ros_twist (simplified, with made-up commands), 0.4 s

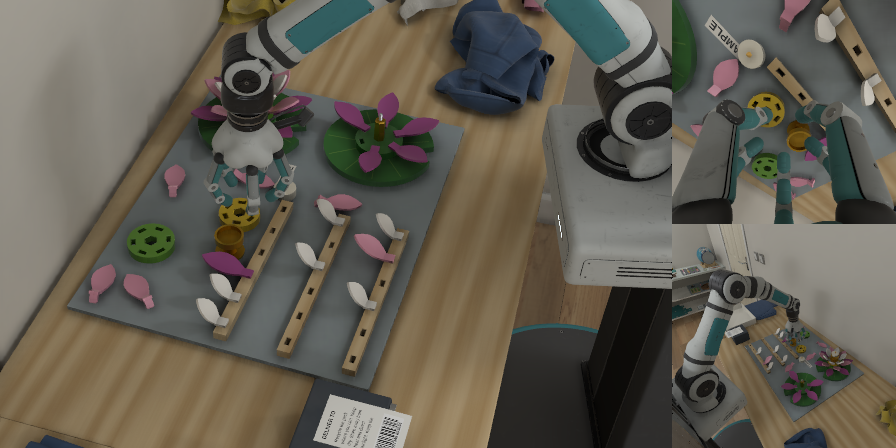R 636 20 101, 3 -3 -100, 39 92 -2, 54, tips 0 -35 146, 34 -11 147, 21 28 147, -21 28 147, -34 -11 147. Base. Camera 488 1230 1246, 0 -71 -71, -100 -3 3

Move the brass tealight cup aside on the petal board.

twist: {linear: {x: 0.058, y: 0.104, z: -0.044}, angular: {x: 0.06, y: 0.09, z: 0.51}}
gripper: {position: 0.054}
thumb: {thumb_x: 0.000, thumb_y: 0.000, thumb_z: 0.000}
index: {index_x: 0.000, index_y: 0.000, index_z: 0.000}
middle: {middle_x: 0.000, middle_y: 0.000, middle_z: 0.000}
ring: {ring_x: 0.000, ring_y: 0.000, ring_z: 0.000}
little: {little_x: 0.000, little_y: 0.000, little_z: 0.000}
cmd_vel: {linear: {x: 0.000, y: 0.000}, angular: {z: 0.000}}
